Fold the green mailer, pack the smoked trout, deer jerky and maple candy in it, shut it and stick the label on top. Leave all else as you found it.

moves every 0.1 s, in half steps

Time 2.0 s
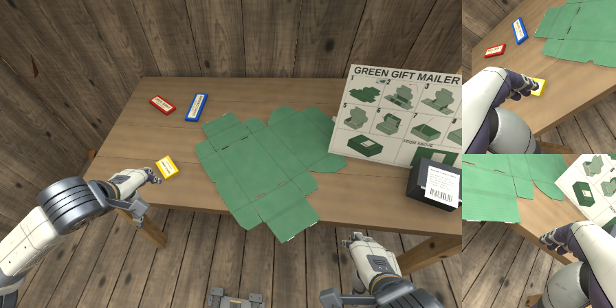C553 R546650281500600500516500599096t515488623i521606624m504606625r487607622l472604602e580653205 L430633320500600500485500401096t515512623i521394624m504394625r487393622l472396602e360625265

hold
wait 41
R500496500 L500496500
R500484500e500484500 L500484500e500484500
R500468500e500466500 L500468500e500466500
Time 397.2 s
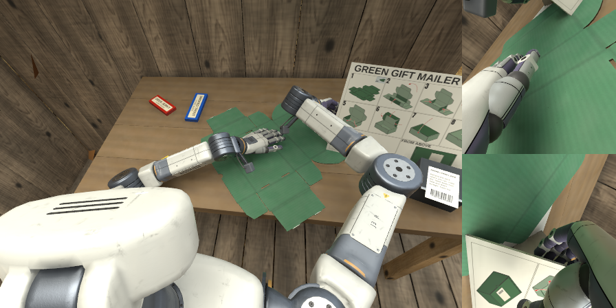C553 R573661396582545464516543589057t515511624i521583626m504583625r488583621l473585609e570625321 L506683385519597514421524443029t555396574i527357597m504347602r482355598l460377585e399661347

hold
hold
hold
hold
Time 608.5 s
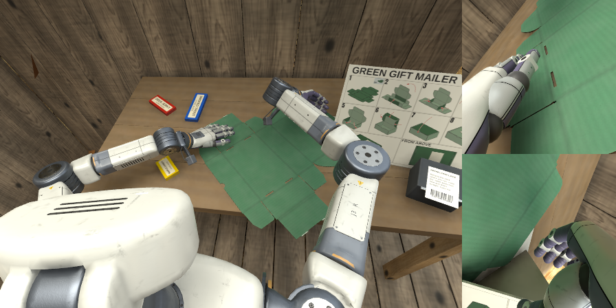C553 R560659406583545466513542590057t515511624i521583626m504583625r488583621l472585609e557624330 L461685397519597515424524440030t555396574i527357597m504347602r482355598l460377586e358640341

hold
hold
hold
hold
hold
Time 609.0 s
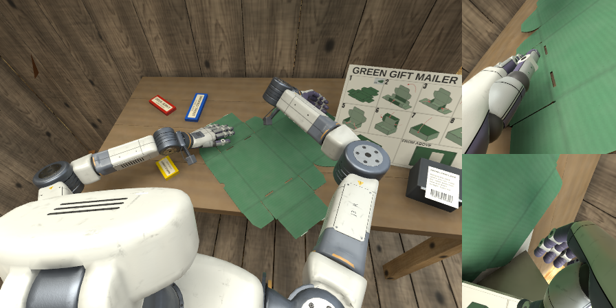C553 R560659406583545466513542590057t515511624i521583626m504583625r488583621l472585609e557624330 L461685397519597515424524440030t555396574i527357597m504347602r482355598l460377586e358640341

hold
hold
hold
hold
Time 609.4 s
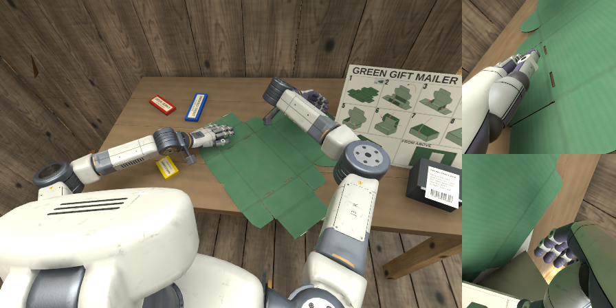C553 R560659406583545466513542590057t515511624i521583626m504583625r488583621l472585609e557624330 L461685397519597515424524440030t555396574i527357597m504347602r482355598l460377586e358640341

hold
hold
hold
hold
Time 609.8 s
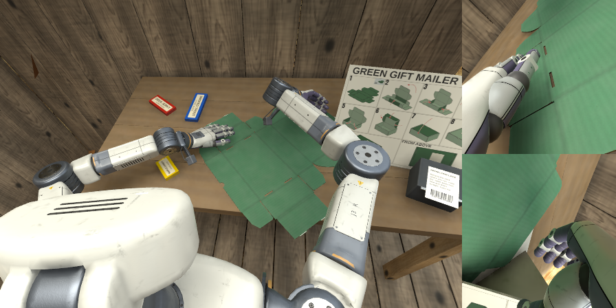C553 R560659406583545466513542590057t515511624i521583626m504583625r488583621l472585609e557624330 L461685397519597515424524440030t555396574i527357597m504347602r482355598l460377586e358640341

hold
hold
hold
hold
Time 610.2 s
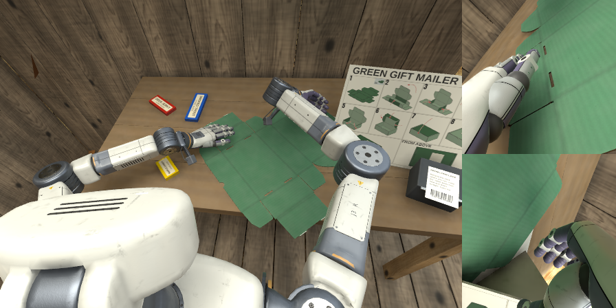C553 R560659406583545466513542590057t515511624i521583626m504583625r488583621l472585609e557624330 L461685397519597515424524440030t555396574i527357597m504347602r482355598l460377586e358640341

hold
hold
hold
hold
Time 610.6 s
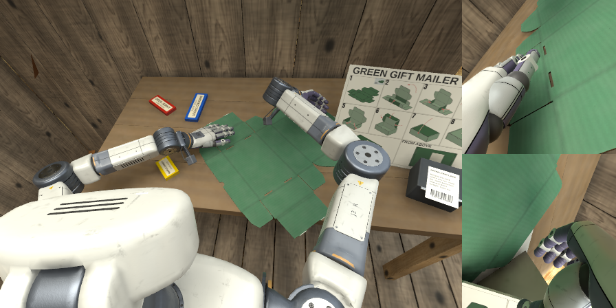C553 R560659406583545466513542590057t515511624i521583626m504583625r488583621l472585609e557624330 L461685397519597515424524440030t555396574i527357597m504347602r482355598l460377586e358640341

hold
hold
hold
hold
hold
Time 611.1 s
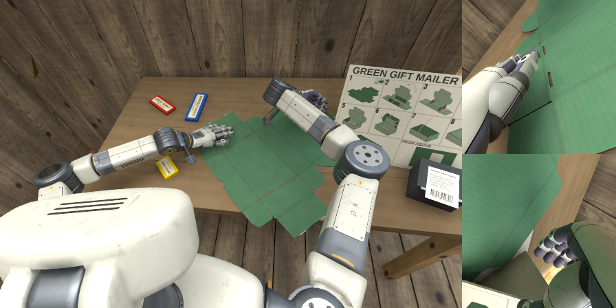C553 R560659406583545466513542590057t515511624i521583626m504583625r488583621l472585609e557624330 L461685397519597515424524440030t555396574i527357597m504347602r482355598l460377586e358640341

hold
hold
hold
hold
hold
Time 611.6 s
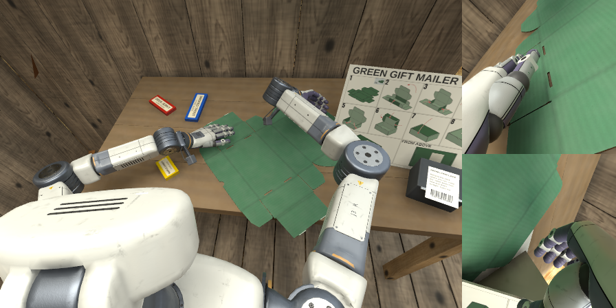C553 R560659406583545466513542590057t515511624i521583626m504583625r488583621l472585609e557624330 L461685397519597515424524440030t555396574i527357597m504347602r482355598l460377586e358640341

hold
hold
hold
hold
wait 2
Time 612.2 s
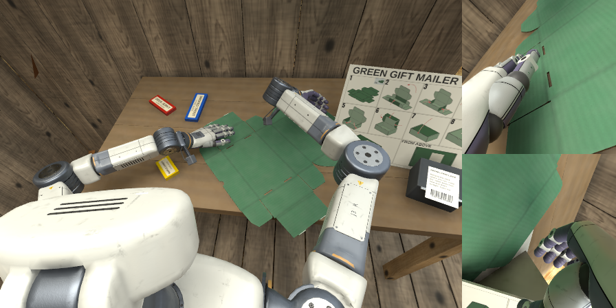C553 R560659406583545466513542590057t515511624i521583626m504583625r488583621l472585609e557624330 L461685397519597515424524440030t555396574i527357597m504347602r482355598l460377586e358640341

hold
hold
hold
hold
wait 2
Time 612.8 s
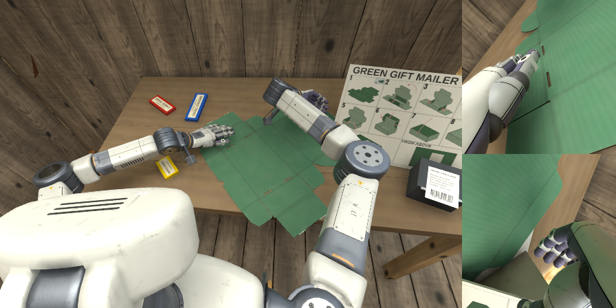C553 R560659406583545466513542590057t515511624i521583626m504583625r488583621l472585609e557624330 L461685397519597515424524440030t555396574i527357597m504347602r482355598l460377586e358640341

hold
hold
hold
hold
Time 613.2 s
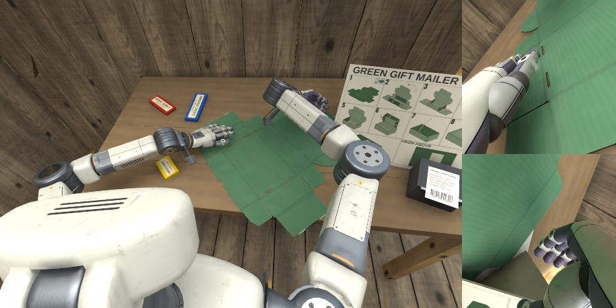C553 R560659406583545466513542590057t515511624i521583626m504583625r488583621l472585609e557624330 L461685397519597515424524440030t555396574i527357597m504347602r482355598l460377586e358640341

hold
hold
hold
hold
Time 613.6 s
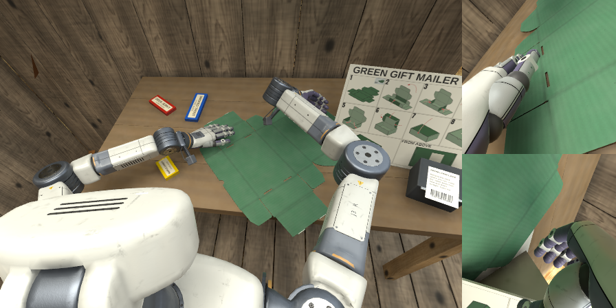C553 R560659406583545466513542590057t515511624i521583626m504583625r488583621l472585609e557624330 L461685397519597515424524440030t555396574i527357597m504347602r482355598l460377586e358640341

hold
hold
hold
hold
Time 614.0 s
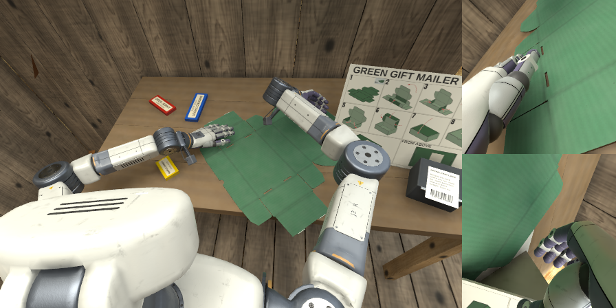C553 R560659406583545466513542590057t515511624i521583626m504583625r488583621l472585609e557624330 L461685397519597515424524440030t555396574i527357597m504347602r482355598l460377586e358640341

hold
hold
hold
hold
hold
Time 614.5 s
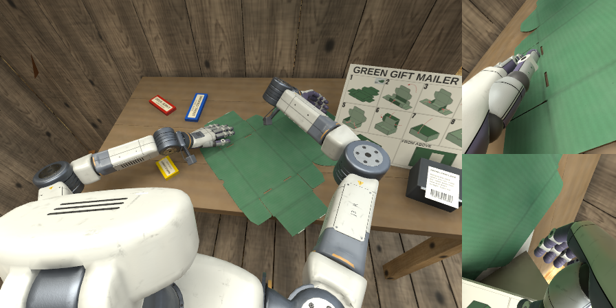C553 R560659406583545466513542590057t515511624i521583626m504583625r488583621l472585609e557624330 L461685397519597515424524440030t555396574i527357597m504347602r482355598l460377586e358640341

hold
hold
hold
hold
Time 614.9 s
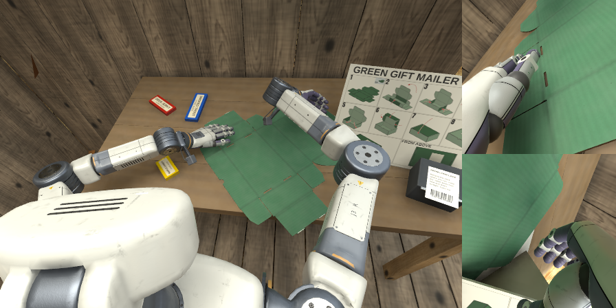C553 R560659406583545466513542590057t515511624i521583626m504583625r488583621l472585609e557624330 L461685397519597515424524440030t555396574i527357597m504347602r482355598l460377586e358640341

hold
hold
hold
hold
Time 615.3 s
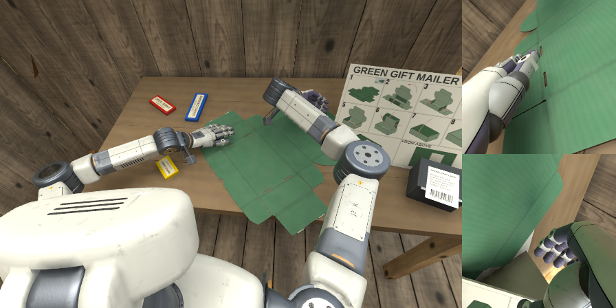C553 R560659406583545466513542590057t515511624i521583626m504583625r488583621l472585609e557624330 L461685397519597515424524440030t555396574i527357597m504347602r482355598l460377586e358640341

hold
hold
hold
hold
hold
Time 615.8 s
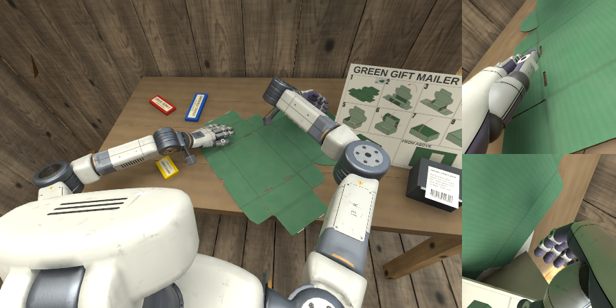C553 R560659406583545466513542590057t515511624i521583626m504583625r488583621l472585609e557624330 L461685397519597515424524440030t555396574i527357597m504347602r482355598l460377586e358640341

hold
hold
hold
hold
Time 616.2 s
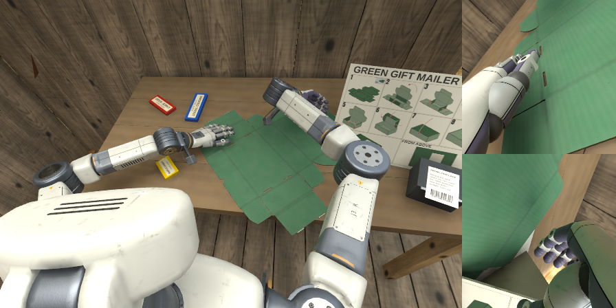C553 R560659406583545466513542590057t515511624i521583626m504583625r488583621l472585609e557624330 L461685397519597515424524440030t555396574i527357597m504347602r482355598l460377586e358640341

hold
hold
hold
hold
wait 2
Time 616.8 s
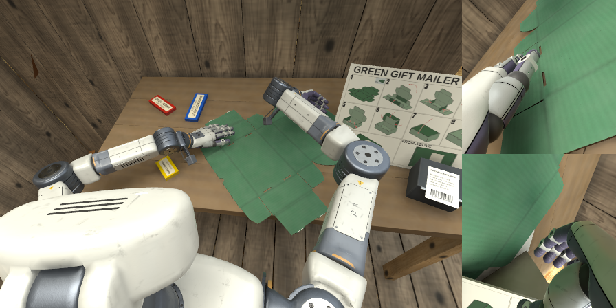C553 R560659406583545466513542590057t515511624i521583626m504583625r488583621l472585609e557624330 L461685397519597515424524440030t555396574i527357597m504347602r482355598l460377586e358640341

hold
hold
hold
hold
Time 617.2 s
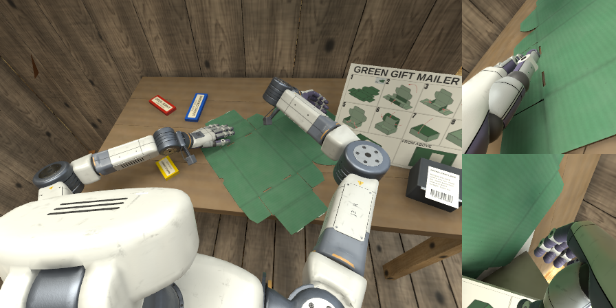C553 R560659406583545466513542590057t515511624i521583626m504583625r488583621l472585609e557624330 L461685397519597515424524440030t555396574i527357597m504347602r482355598l460377586e358640341

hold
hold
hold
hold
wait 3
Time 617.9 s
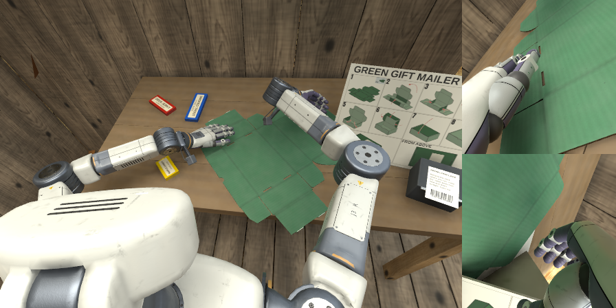C553 R560659406583545466513542590057t515511624i521583626m504583625r488583621l472585609e557624330 L461685397519597515424524440030t555396574i527357597m504347602r482355598l460377586e358640341

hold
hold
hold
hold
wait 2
